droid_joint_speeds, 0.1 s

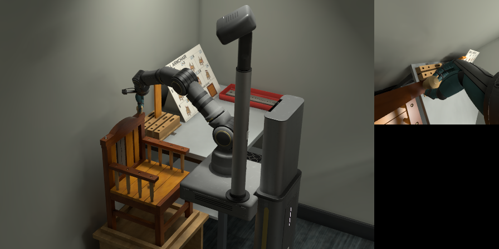R joints -1 44 -24 73 -13 39 53, 608 -200 525, 0 1 -100, 54 -84 -1, 32, tips 13 16 105, 18 61 106, 3 60 105. Torso joints 569. Base. Camera -819 1865 1782, 44 -76 -47, -87 -50 0

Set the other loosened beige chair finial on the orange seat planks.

[0.12, 0.84, -0.25, -1.44, 0.28, 1.56, 1.18, 0.61, -0.002, 0.013, 0.000, 0.000, 0.000, 0.000, 0.000, 0.015, 0.000, 0.000, 0.000, 0.000, 0.00]
